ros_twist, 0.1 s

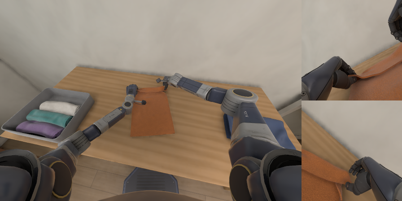R 711 -116 845, 15 9 -98, 99 3 15, 29, tips 15 25 125, 21 69 125, 4 69 125, -13 69 122, -28 71 109. L 688 115 834, 70 -10 -71, -71 -2 -70, 0, tips 16 -39 125, 22 -50 126, 4 -51 127, -13 -47 122, -27 -49 109. Base. Head 0 52. Camera 110 0 1424, 62 0 -79, 0 -100 0

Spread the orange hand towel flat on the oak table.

right_twist: {linear: {x: 0.009, y: -0.007, z: 0.047}, angular: {x: -0.02, y: 0.26, z: -0.05}}
right_gripper: {position: 0.032}
right_thumb: {thumb_x: 0.000, thumb_y: 0.000, thumb_z: 0.000}
right_index: {index_x: 0.000, index_y: 0.000, index_z: 0.000}
right_middle: {middle_x: 0.000, middle_y: 0.000, middle_z: 0.000}
right_ring: {ring_x: 0.000, ring_y: 0.000, ring_z: 0.000}
right_little: {little_x: 0.000, little_y: 0.000, little_z: 0.000}
left_twist: {linear: {x: 0.000, y: 0.000, z: 0.000}, angular: {x: 0.00, y: 0.00, z: 0.00}}
left_gripper: {position: 0.000}
left_thumb: {thumb_x: 0.000, thumb_y: 0.000, thumb_z: 0.000}
left_index: {index_x: 0.000, index_y: 0.000, index_z: 0.000}
left_middle: {middle_x: 0.000, middle_y: 0.000, middle_z: 0.000}
left_ring: {ring_x: 0.000, ring_y: 0.000, ring_z: 0.000}
left_little: {little_x: 0.000, little_y: 0.000, little_z: 0.000}
cmd_vel: {linear: {x: 0.000, y: 0.000}, angular: {z: 0.00}}
head: {pan: 0.00, tilt: 0.00}
